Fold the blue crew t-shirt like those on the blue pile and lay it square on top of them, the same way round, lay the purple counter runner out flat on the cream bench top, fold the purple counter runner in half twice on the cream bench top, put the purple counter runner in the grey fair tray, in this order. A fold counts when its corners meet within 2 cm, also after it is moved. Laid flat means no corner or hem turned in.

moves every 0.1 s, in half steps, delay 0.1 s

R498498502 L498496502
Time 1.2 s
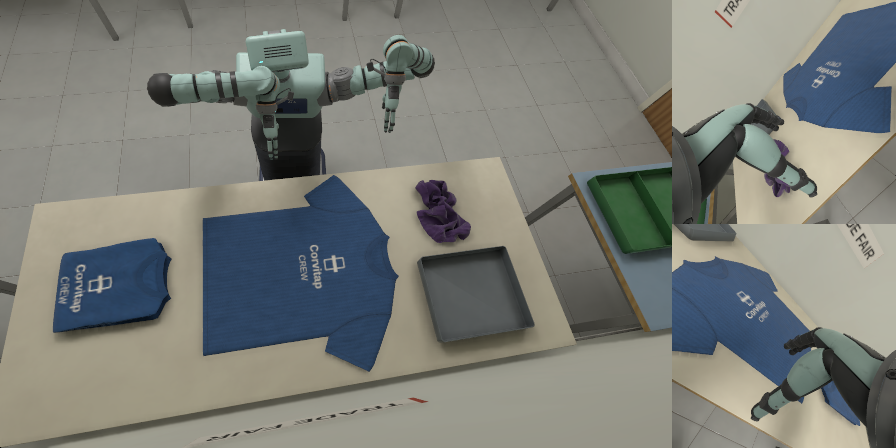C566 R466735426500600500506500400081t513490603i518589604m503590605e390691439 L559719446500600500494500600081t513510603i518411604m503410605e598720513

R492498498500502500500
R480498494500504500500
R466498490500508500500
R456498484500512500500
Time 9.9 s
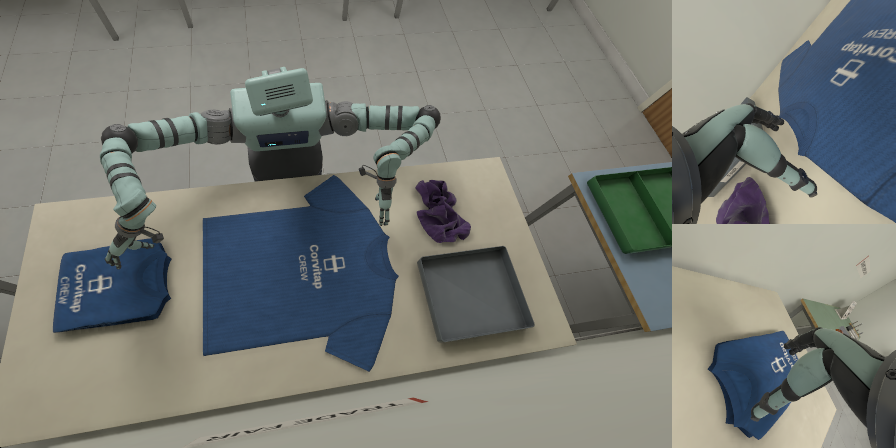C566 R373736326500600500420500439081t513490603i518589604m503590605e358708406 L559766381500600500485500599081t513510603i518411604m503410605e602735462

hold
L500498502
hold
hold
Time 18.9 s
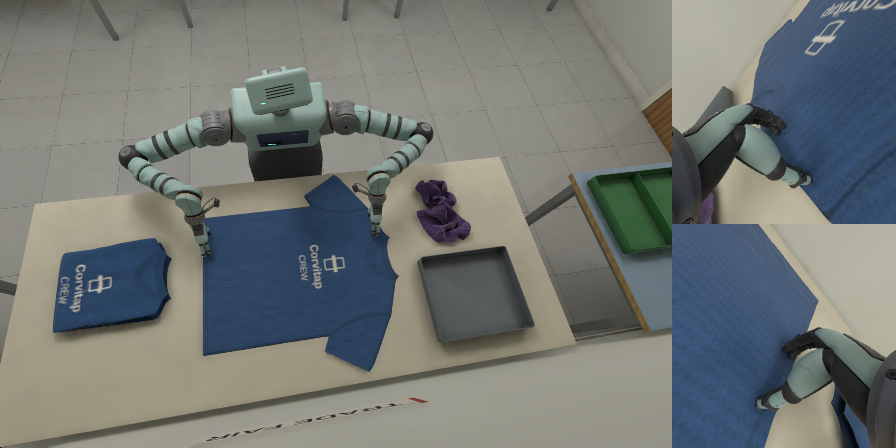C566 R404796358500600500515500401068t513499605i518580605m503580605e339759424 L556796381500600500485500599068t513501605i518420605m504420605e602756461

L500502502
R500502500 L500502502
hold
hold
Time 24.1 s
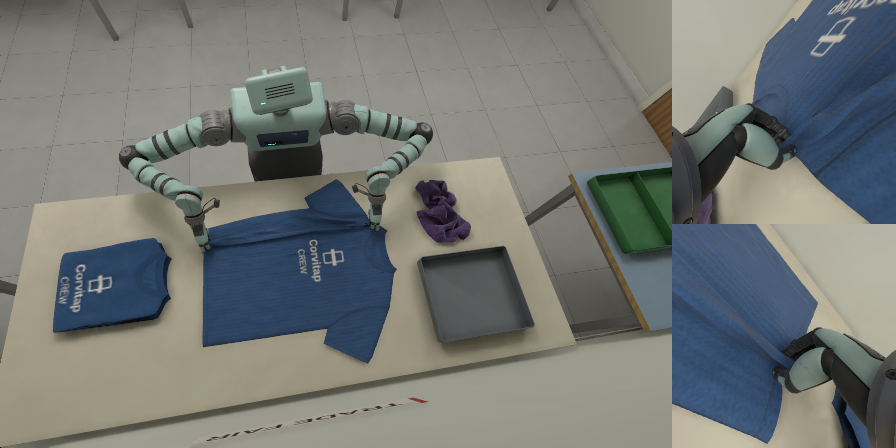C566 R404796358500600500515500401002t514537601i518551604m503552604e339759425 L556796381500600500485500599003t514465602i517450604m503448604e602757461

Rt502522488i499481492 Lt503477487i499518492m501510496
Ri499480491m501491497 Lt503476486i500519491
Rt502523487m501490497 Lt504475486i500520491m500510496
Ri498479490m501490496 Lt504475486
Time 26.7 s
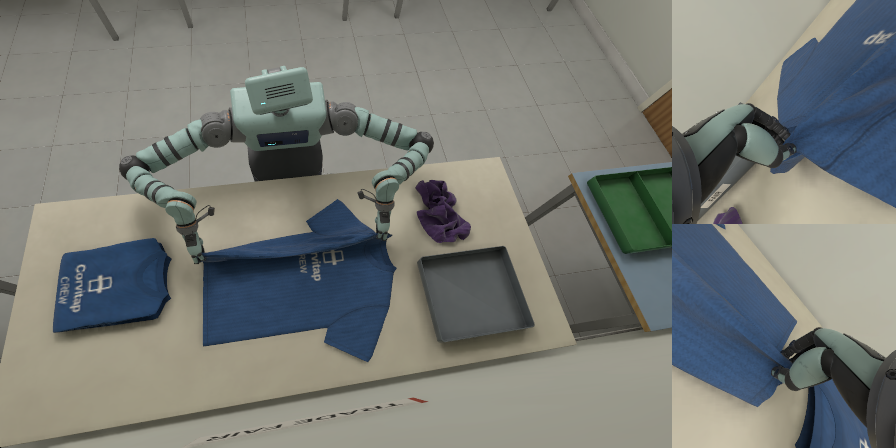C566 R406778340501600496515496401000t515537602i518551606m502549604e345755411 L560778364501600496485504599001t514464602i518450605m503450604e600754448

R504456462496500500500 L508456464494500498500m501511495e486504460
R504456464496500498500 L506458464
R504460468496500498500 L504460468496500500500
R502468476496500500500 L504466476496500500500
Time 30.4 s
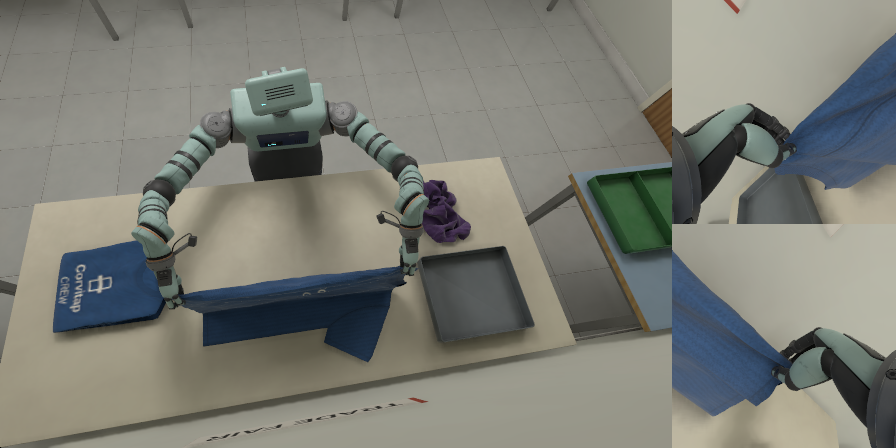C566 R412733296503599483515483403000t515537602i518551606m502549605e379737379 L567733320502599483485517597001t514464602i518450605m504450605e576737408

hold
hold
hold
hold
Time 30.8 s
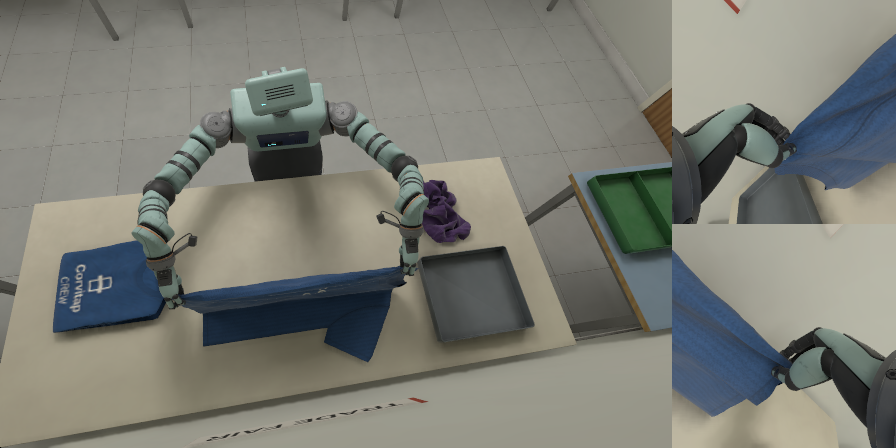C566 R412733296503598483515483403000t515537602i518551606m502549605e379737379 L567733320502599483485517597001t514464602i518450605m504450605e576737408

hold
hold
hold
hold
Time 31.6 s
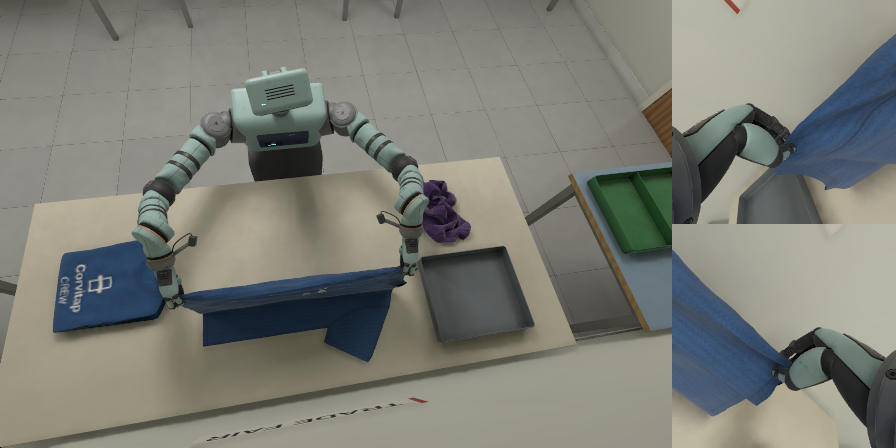C566 R412733296503598483515483403000t515537602i518551606m502549605e379737379 L567733320502599483485517597001t514464602i518450605m504450605e576737408

hold
R498502508 L500500510
R498508516 L498508516
R496514526 L496516524
R496520532 L496520532
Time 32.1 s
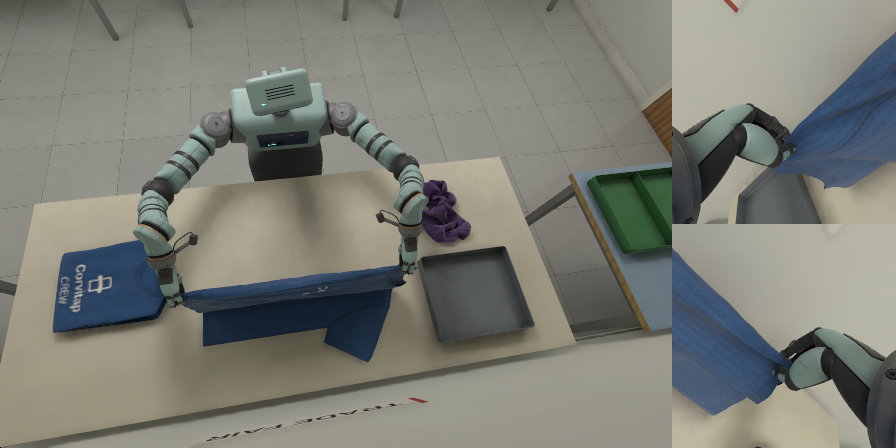C566 R412735299502598483515482403000t515537602i518551606m502549605e376740380 L566735323503599483485517597001t514464602i518450605m504450605e579739411

R494524534 L496522536
R494524534502500500500 L496524536
R496524534e480524514 L496524534
R494524534e480524514 L496524534e516522518
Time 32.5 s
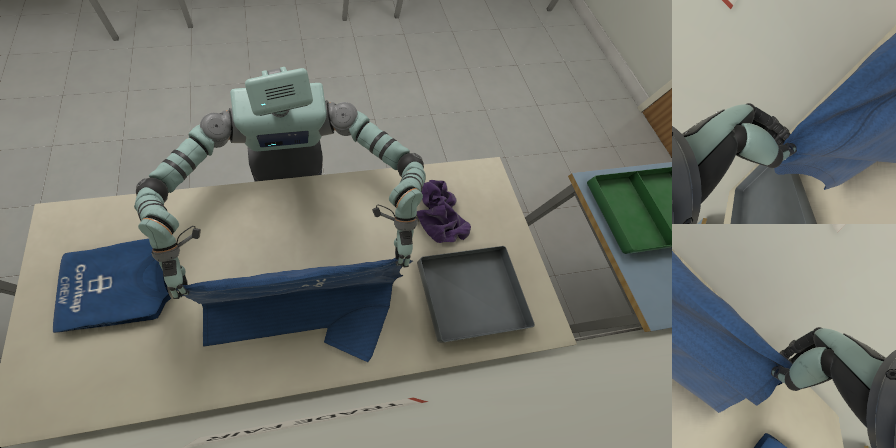C566 R411741306502599483515483403000t515537602i518551606m502549605e369744384 L565741330503598483485518597001t514464602i518450605m504450605e585743417

R494526534 L496524534502500500500
R494524534 L496524534
R496522534 L494524534
R496524536 L496524534
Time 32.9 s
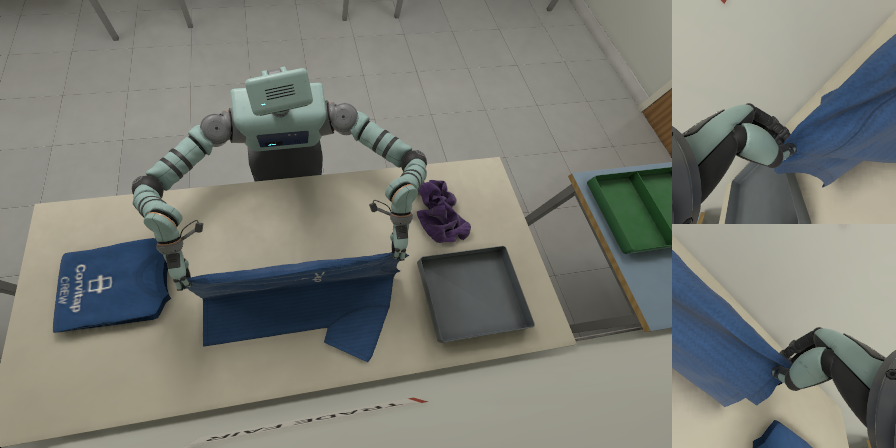C566 R410747313502599483515483403000t515537602i518551606m502549605e363748389 L564747337503599483485517597001t514464602i518450605m504450605e589747423

R494524536 L496524534
R494524534502500500500 L496524534
R494524534 L496524534
R494524534 L496524534
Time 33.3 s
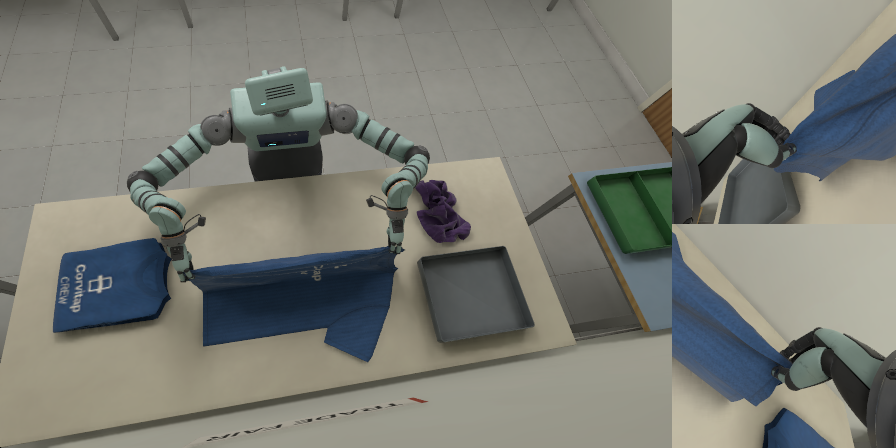C566 R409753320502599484515483403000t515537602i518551606m502549605e356750395 L563753344503599483485517597001t514464602i518450605m504450605e593749430

R494524534 L496524534502500500500
R496524534 L496524534
R496524534 L494526534
R494524532502500500500 L496524534
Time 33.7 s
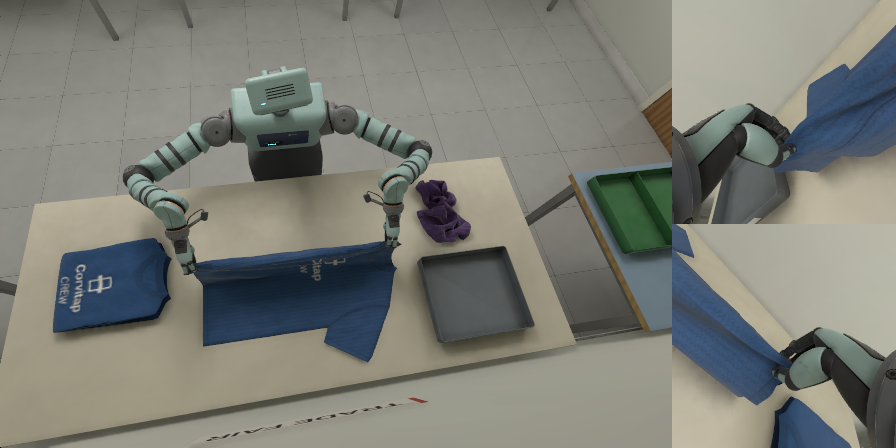C566 R408759327502599484515483403000t515537602i518551606m502549605e351751401 L562760351503599484485517597001t514464602i518450605m504450605e597750437

R494524532 L496524534
R494522532e486512522 L496524532e508512522
R496516526 L496516526e506512518
R498512518 L498510518
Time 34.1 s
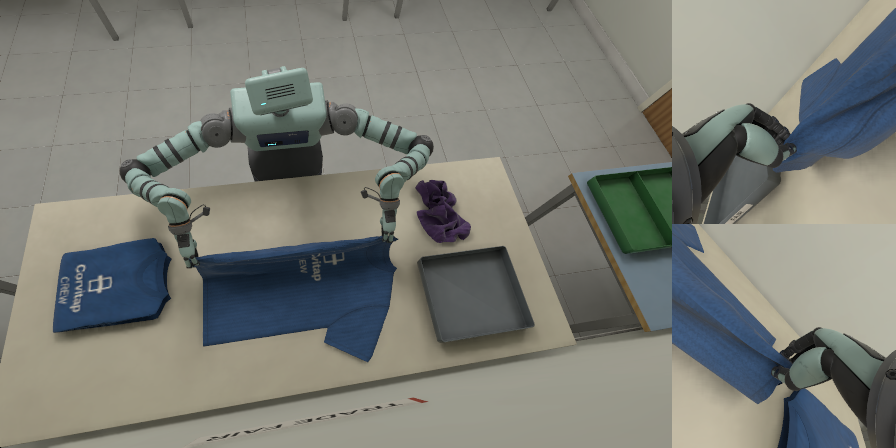C566 R407764333502599484515484402000t515537602i518551606m502549605e348752406 L561765357503599484485516598001t514464602i518450605m504450605e599752442

R498504510 L500504510
L500500504502500502500
hold
hold
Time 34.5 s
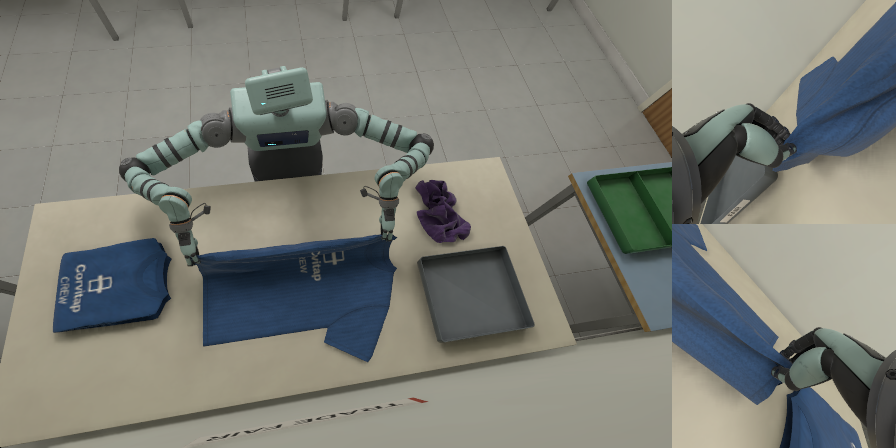C566 R406766335502599484515484402000t515537602i518551606m502549605e347753408 L561766358502599485485516598001t514464602i518450605m504450605e599752444

hold
hold
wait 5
R498502508 L500500508
R498506514 L498506514
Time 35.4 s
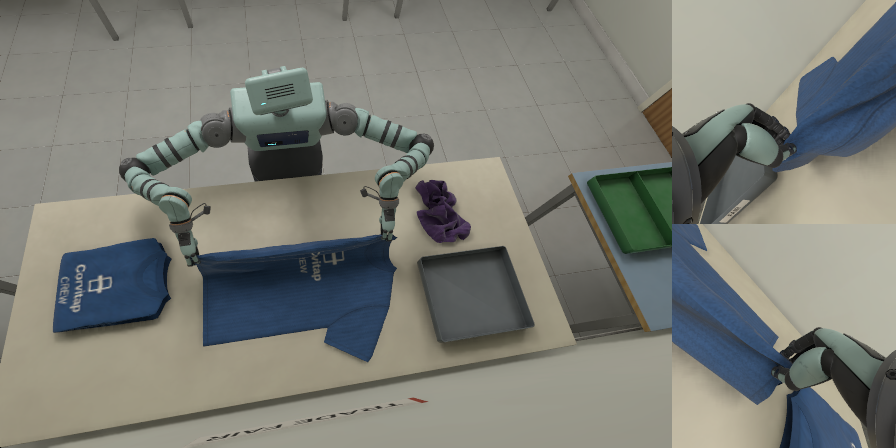C566 R406766335502599485515484402000t515537602i518551606m502549605e347753408 L561766358502599485485515598001t514464602i518450605m504450605e599752444

R496512520 L496512520
R496516526 L496518526
R496518528 L498518528
R496520528 L498518528
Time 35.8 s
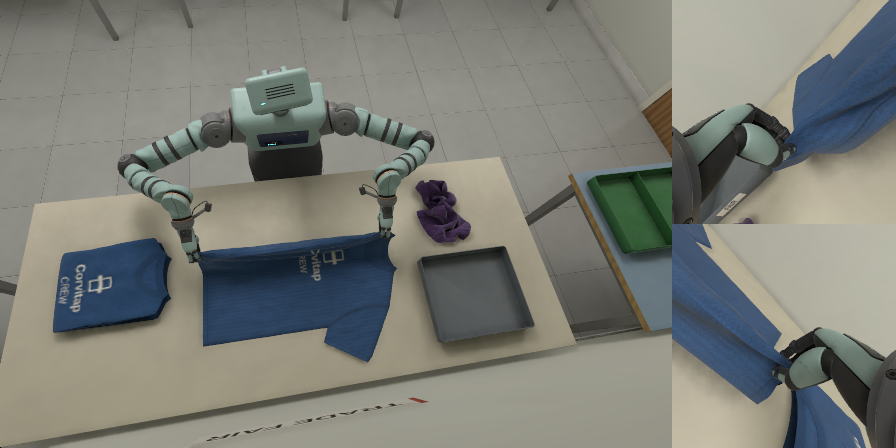C566 R406770340502599484515484402000t515537602i518551606m502549605e344753413 L560770363502599484485516598001t514464602i518450605m504450605e601752449

R496520528 L496520528
R494520528 L496522528
R494520528 L496520528
R496520528e494516518 L496520530
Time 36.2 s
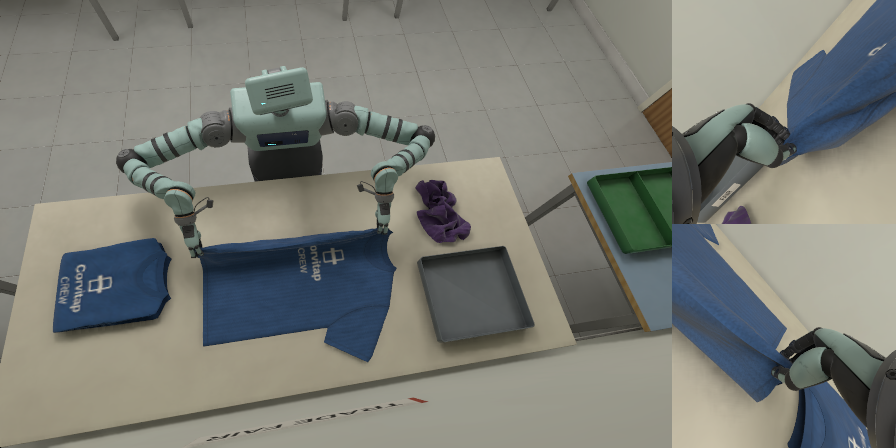C566 R405775346502599484515484402000t515537602i518551606m502549605e341754418 L559775369502599485485516598001t514464602i518450605m504450605e602752455

R496520528e494518518 L498520530
R494520528e494516520 L498520528e502512520
R496520530 L496518528
R496520528 L496518528
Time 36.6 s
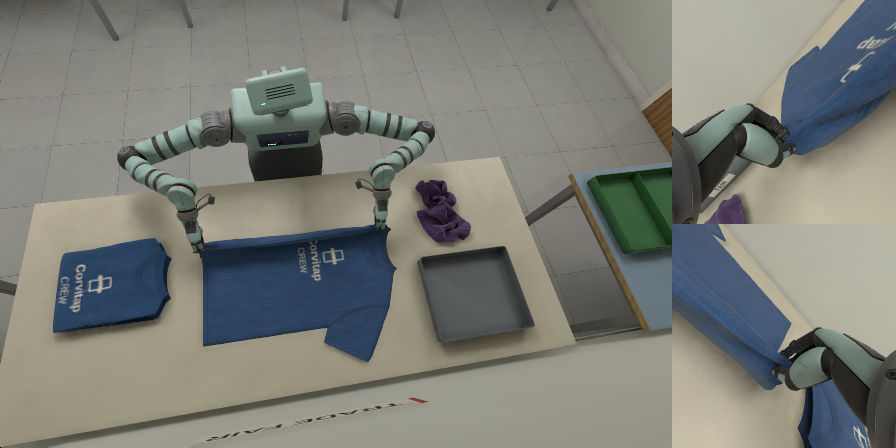C566 R404780351502599484515484402000t515537602i518551606m502549605e339757423 L558780375502599485485516598001t514464602i518450605m504450605e603753461

R496520528 L498520528
R494520528 L496522528
R494520528 L496520528
R496520528 L498518528
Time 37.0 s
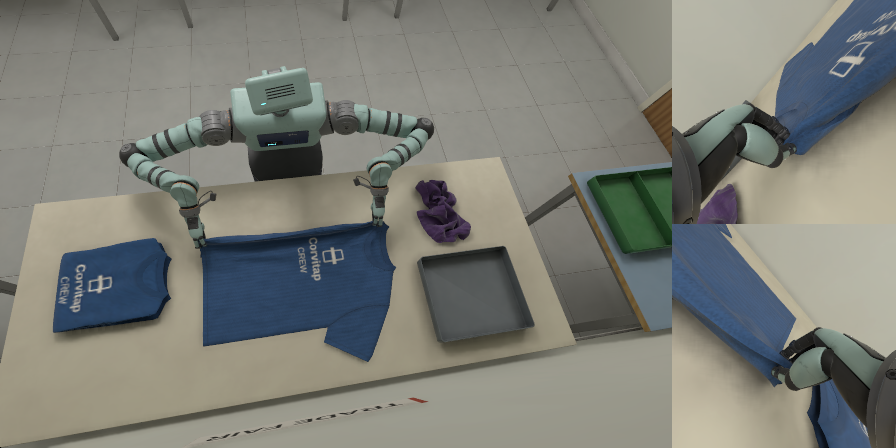C566 R403786357502599484515484402000t515537602i518551606m502549605e338761429 L557786381502599484485516598001t514464602i518450605m504450605e603755466

R496520528 L498520530
R496518528 L496520528
R496514524 L498516522
R498510518 L504508518500498498500e502466512
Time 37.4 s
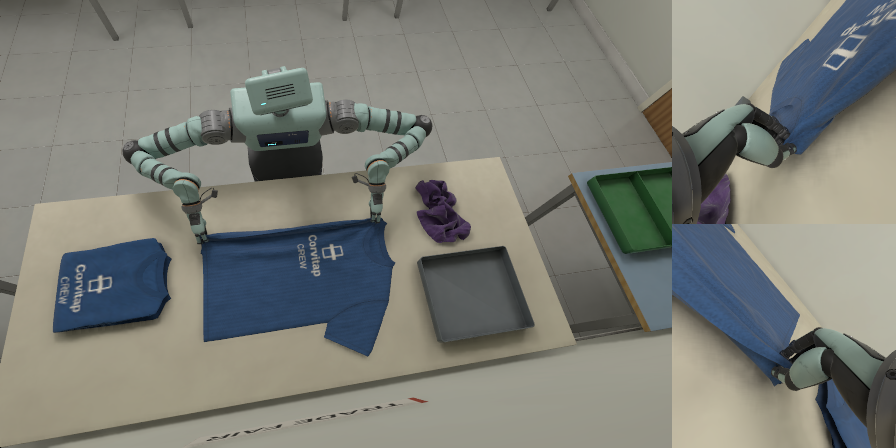C566 R402790363502599484515484402000t515537602i518551606m502549605e337765435 L557790386502599484485516598001t514464602i518450605m504450605e603757471

R498508514 L516502516496492496500e500348508
R494508514500502500500e496496512 L500506516500498500500e480280480
R490506512e484430510 L482512516504506502500e472356468
R496508512e482378500 L486510512e486452484
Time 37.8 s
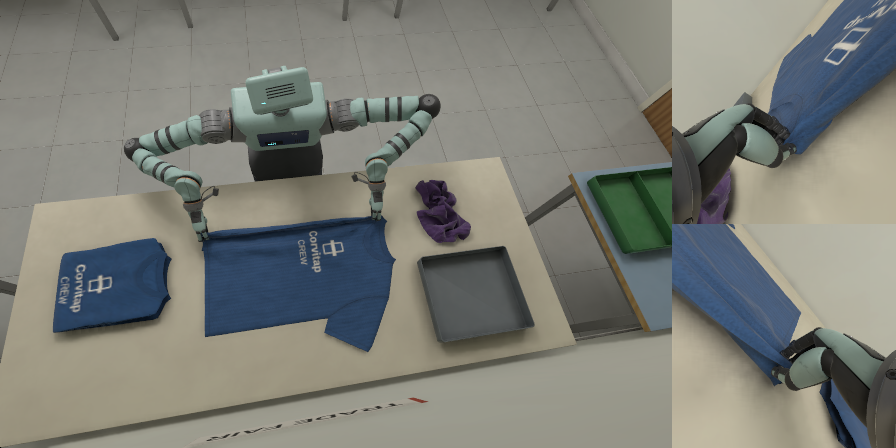C566 R401792365502599484514484402000t515537602i518551606m502549605e336760438 L556793389503599485484516598001t514464602i518450605m504450605e600725469

R504504510502498500500e492414494 L498504508e496492498
Re500470494 Le498498500
R500496502500500500500
hold
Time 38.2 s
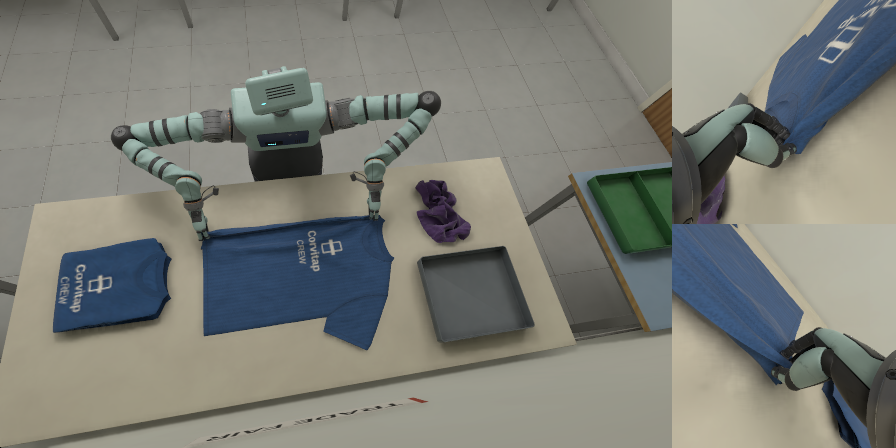C566 R402793366502599485515485402000t515537602i518551606m502549605e335749438 L556794390502599485485515598001t514464602i518450605m504450605e600725469

hold
hold
hold
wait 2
R500496504t502525486i498477489m502490495 L500496504502502500500t503476487i499520491m500510496
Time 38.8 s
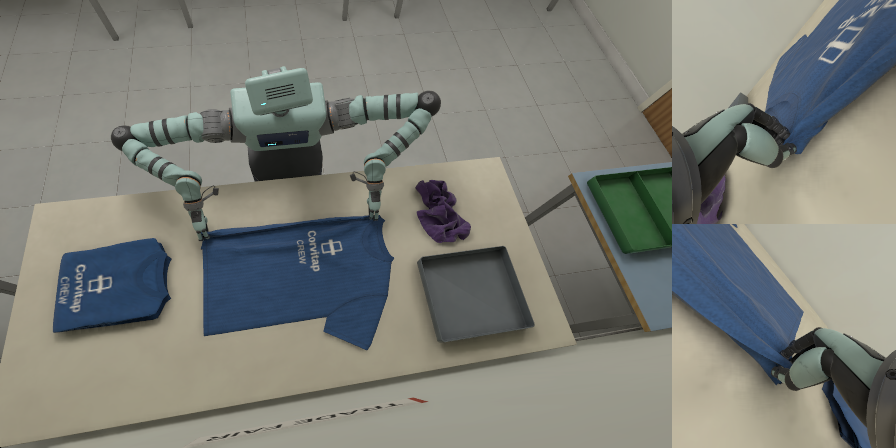C566 R401793366502599485515485402000t515537602i518551606m502549605e335749438 L556793390503599485485515598001t514464602i518450605m504450605e600725469

R500496506502500500500t500513494i498485494m502495498 L500496506504502500500t502479489i499518492m500509496
R498496506504500500500t498497501i499495499m501500500 L500496508504500502500t501485494i500514495m500506497
R498494506506500502500t498490502i500500499m500503500 L500494508504500502500t500499500i501505499m500501499
R498494508t498486502i501503499m500506500 L500494506504500500500t499510502i500497500m500496500
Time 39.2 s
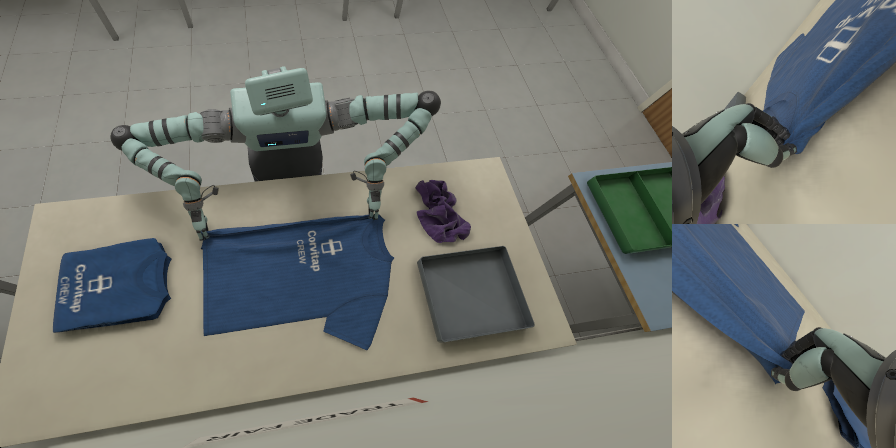C566 R401793367502599487515487402003t514535603i517551606m504550605e335748438 L556793391502599487485513598002t514464603i518450605m504450605e600726470

R498496508504500500500t498490502i501502500m500503501 L500496506504500500500i500498500m500499500
R498496506506500500500t499492501i500506501m500505501 L500496506504500500500t498514501i500492500m500494500
R500494506t500497500i500503500m500502500 L500494506504500500500t499506500i500497500m500498500
R500496506504500500500t501496500i500506500m500506500 L500494506504500502500t500507500i500493500m500494500
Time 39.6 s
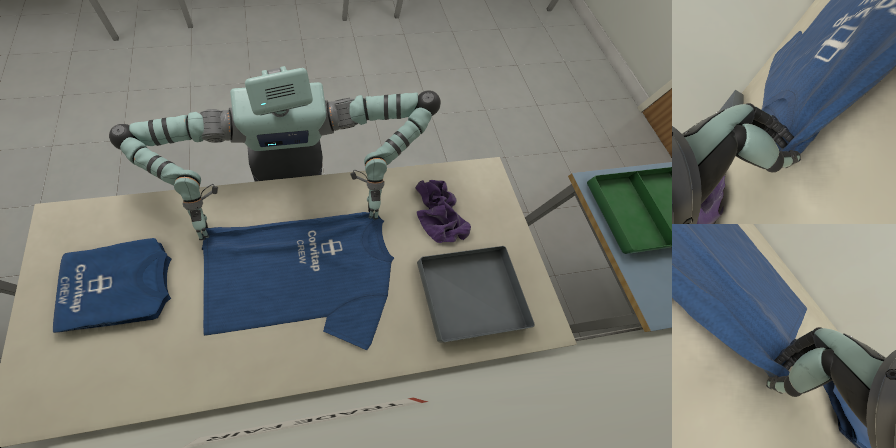C566 R401793368501600491515491402021t512522605i518555605m503556606e335746437 L556793392502600491485509598020t512478604i518445605m504445605e600726471

R498496506504500500500t501500500i500501500m500501500 L500496508504500502500t500501500i500498500m500498500
R498494508504500502500t500495500i500506500m500505500 L500496508504500500500t500506500i500493500m500493500
R500494508504500502500t500498500i500502500m500501500 L500496506506500500500t500502500i500498500m500497500
R500496506504500500500t500493500i500507500m500507500 L498494506t500507500i500493500m500493500
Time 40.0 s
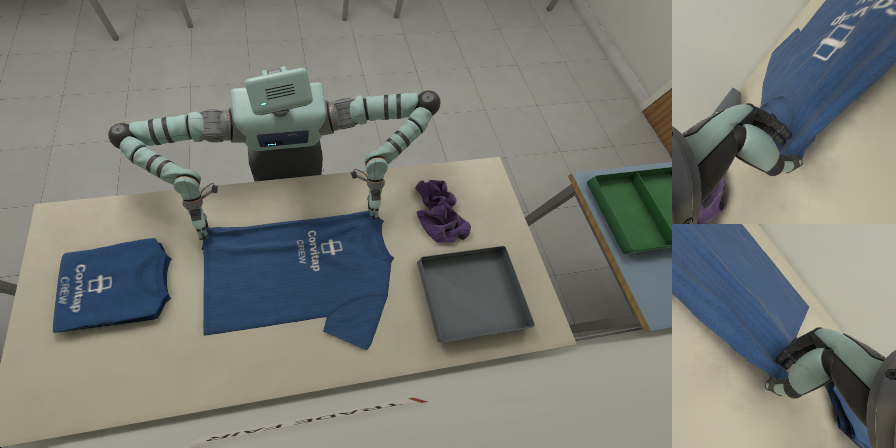C566 R401792369501600494515494401027t513519605i518559605m503559606e335745437 L556793393501600494485506599028t512481604i518440605m504440605e600727471

R498496504504500500500t500499500i500501500m500501500 L498494506504498500500t500502500i500498500m500498500
R498490504504500500500t500494500i500506500m500506500 L500490504t500506500i500495500m500495500
R500482502t500499500i500501500m500501500 L502482502502500500500t500502500i500498500m500498500
R500472500t500494500i500506500m500506500 L502474500t500506500i500494500m500494500
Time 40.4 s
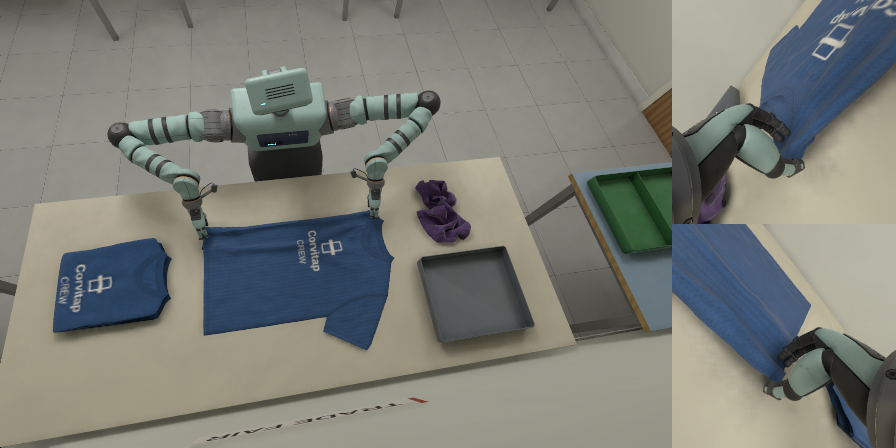C566 R401791370501600497515497401038t512514605i518565605m503565606e335743436 L555791394501600497485503599039t512486604i518435605m504435605e600727472

R500466500502500500500t500498500i500501500m500501500 L500466498t500502500i500498500m500498500
R500464498t500493500i500506500m500506500 L500464498502500500500t501507500i500494500m500494500
R500464498t500498500i500501500m500501500 L500464498t501502500i500498500m500498500
R500464498502500502500t500494500i500506500m500506500 L500462498t500507500i500493500m500494500
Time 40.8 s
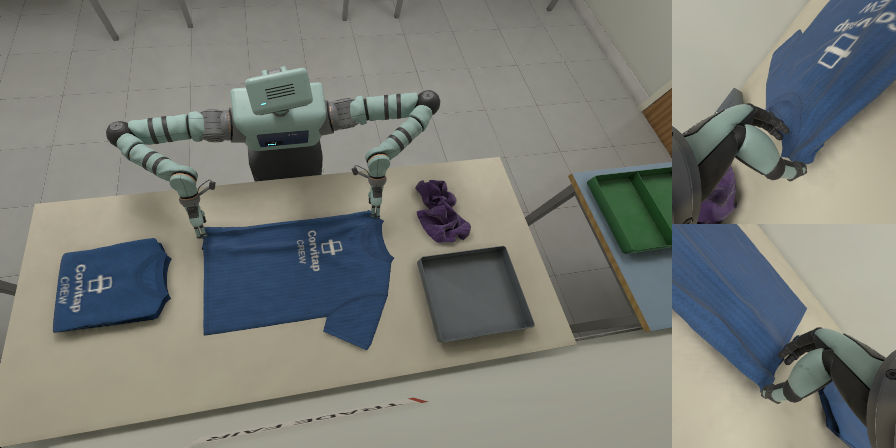C566 R401784369501600498515498401046t512510605i518569605m503569606e335741436 L556785393501600498485502599048t513491604i518430605m504430605e600728473

R500464498t500498500i500502500m500502500 L502464498502500502500t500502500i500498500m500498500
R500462498502500500500t500493500i500507500m500507500 L502464498t500507500i500494500m500494500
R500464498t500497500i500503500m500503500 L500464500502500500500t500502500i500498500m500498500
R500472500t500493500i500507500m500507500 L500470500t500506500i500494500m500494500
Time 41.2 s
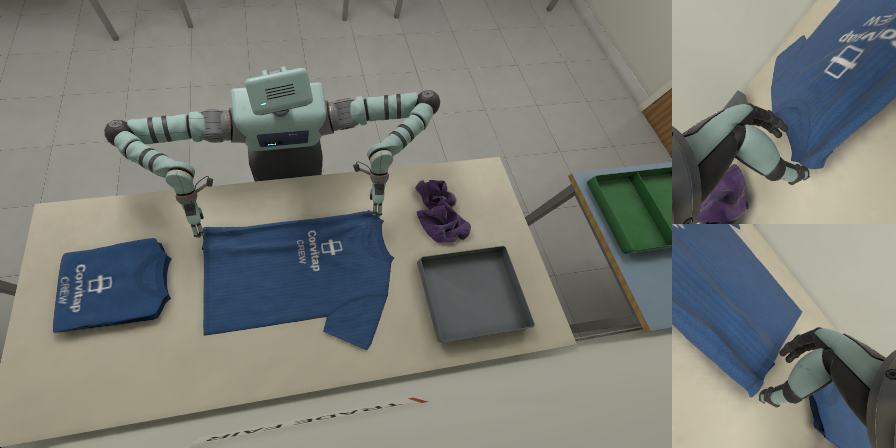C566 R401777368500600500515500401056t512505605i518574606m503574606e336738435 L556777392500600499485500599058t513496604i518425605m504425605e601728473

R500480500 L500480500
R500488500 L500488500
R500494502
hold
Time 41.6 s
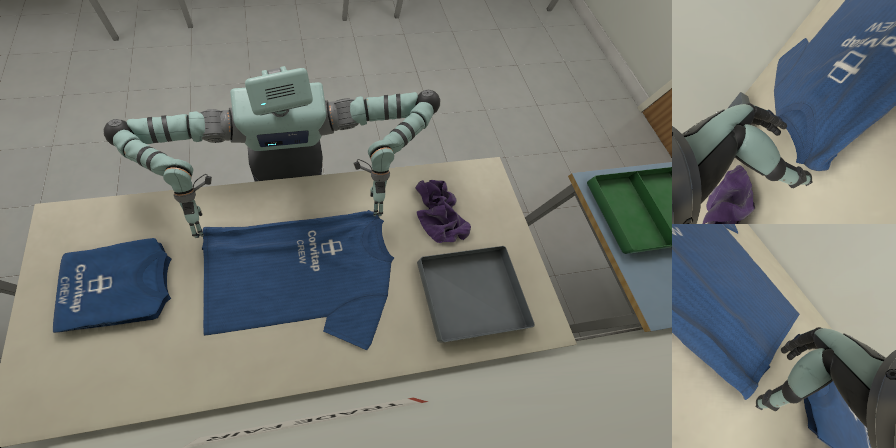C566 R401774368500600500515500401067t512499605i518579606m503579606e336737434 L556774392500600500485500599068t513501604i518420605m503421605e600727473

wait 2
Le502508494
Le506518492
Le506522492
Le506528490
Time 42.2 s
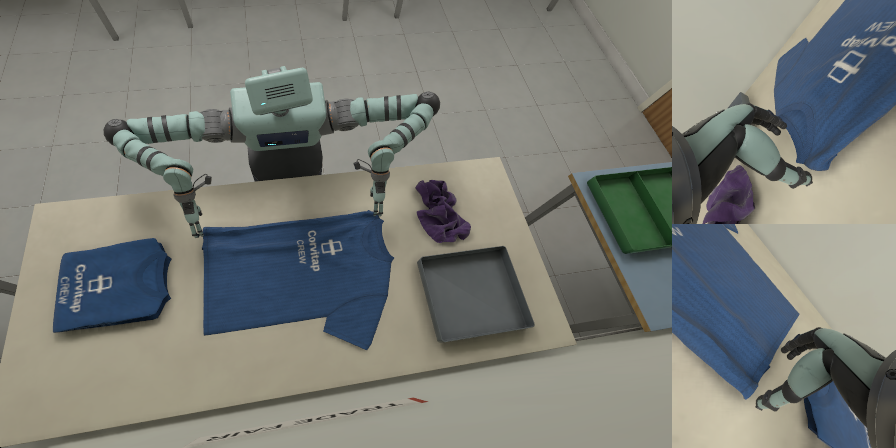C566 R401774368500600500515500401067t512499605i518579606m503579606e336736434 L556774392500600500485500599068t513501604i518420605m503421605e601731472

Le508540488
Le506544484
Le506540488
Re500516492
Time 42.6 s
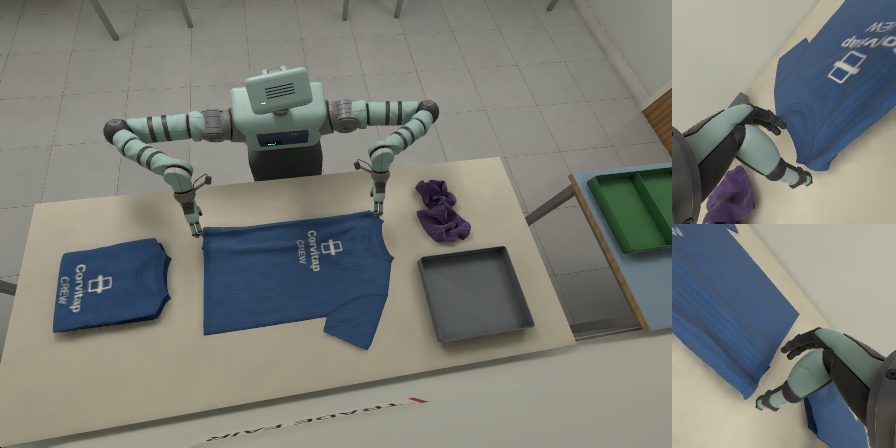C566 R401774368500600500515500401067t512499605i518579606m503579606e336736434 L556774392500600500485500599068t513501604i518420605m503421605e603741469

Re500534486
Re498540486
R500498500e500528484 L500498500
R502498492e502504484 L500498492
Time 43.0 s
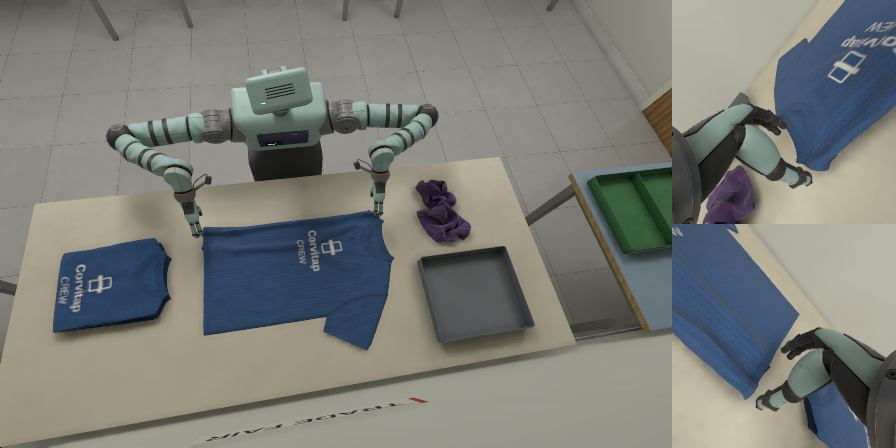C566 R401774368500600500515500401067t512499605i518579606m503579606e336744431 L556774392500600500485500599068t513501604i518420605m503421605e603741469

R502498482e506484482 L502498482
R504498470e508466480 L504498470e496474476
R508500460e512454472 L506500460e496498462
R510500448500500500500e518452462 L508500448e502524448
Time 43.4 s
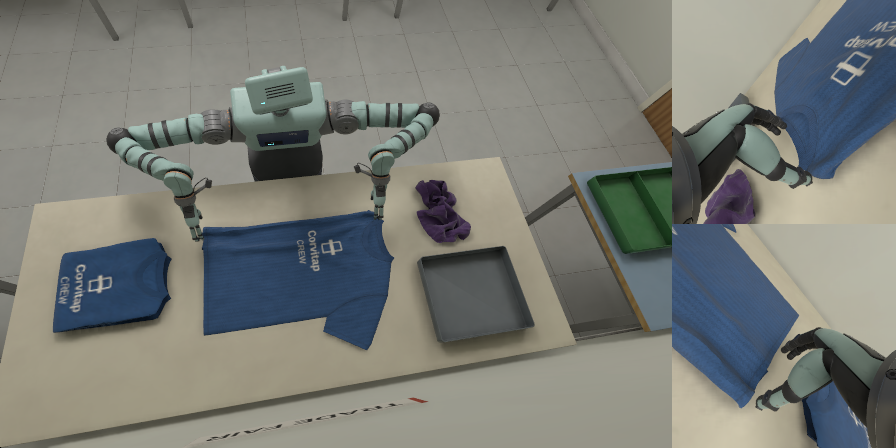C566 R402774362500600500515500401067t512499605i518579606m503579606e338738427 L556774386500600500485500599068t513501604i518420605m503421605e602737464

R508498442e518480454 L506500440e498548436
R508498440 L504502438
R510500438 L504502438
R510502438 L504500440
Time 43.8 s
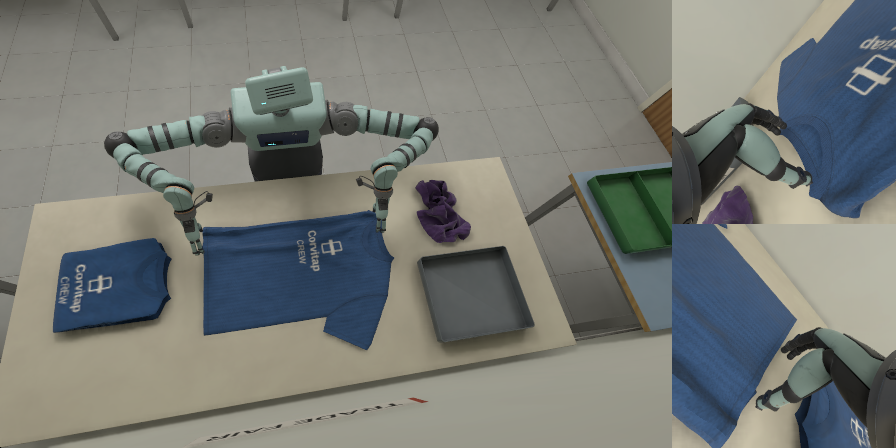C566 R404775351500600501515501401067t512499605i518579606m503579606e341738419 L558775374500600500485500599068t513501604i518420605m503421605e602744454

R512502440 L504500440
R512500442 L506500440
R512500440 L506500440
R510500440 L506500438
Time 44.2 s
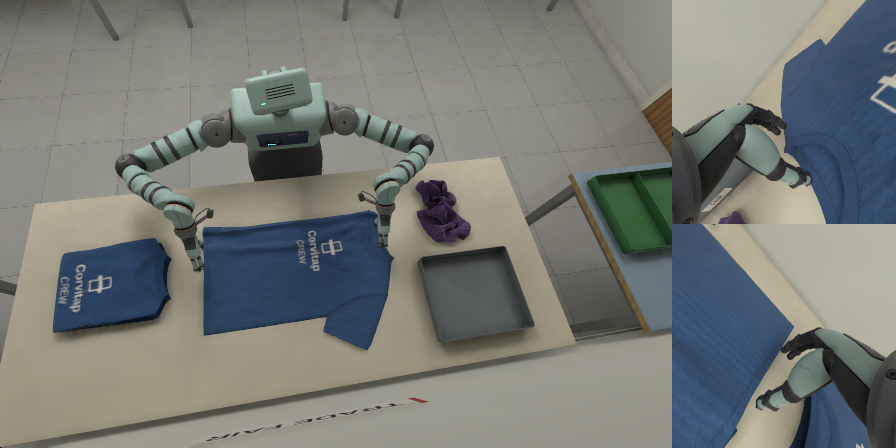C566 R407776337500600501515501401067t512499605i518579606m503579606e347748407 L559776360500600501485499599068t513501604i518420605m503421605e598752441

R510500440 L504500438
R510502440 L506500440
R510502440 L506502440
R510502440 L506504440
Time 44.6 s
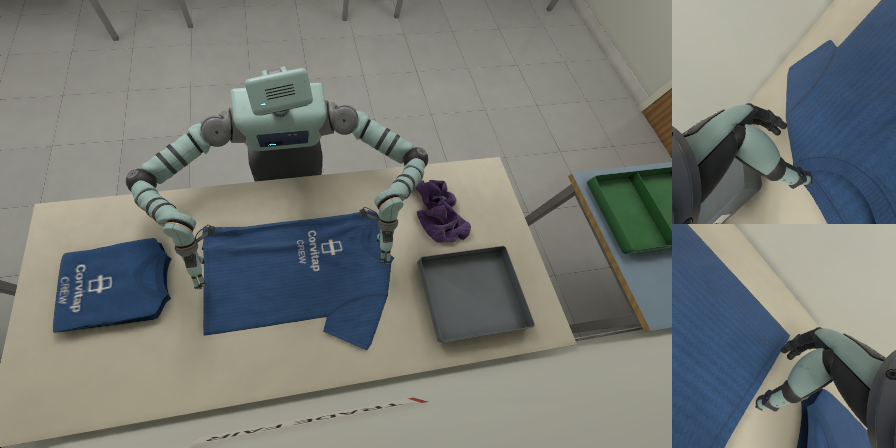C566 R410777321500600501515501401067t512499605i518579606m503579606e358755394 L560777344500600501485499599068t513501604i518420605m503421605e591757427

R510506444 L506506444
R508516452 L506516452
R504528462 L504526462
R502540474 L504538474
